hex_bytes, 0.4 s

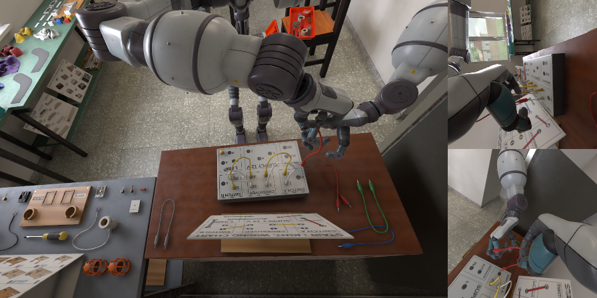R 166 469 309, 0 100 -1, 100 0 3, 0, tips 25 49 133, 28 63 135, 9 56 78. L 209 636 316, -43 55 -71, 87 3 -50, 23, tips 24 -27 134, 25 -88 135, 9 -54 93. Base. Camera 799, -14 86 49, 99 16 0

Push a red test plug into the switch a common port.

800800800800800800FFF8008008008008008008008008006F56A7A24A4281394FDF98017CF7F780185E800800800800800800800
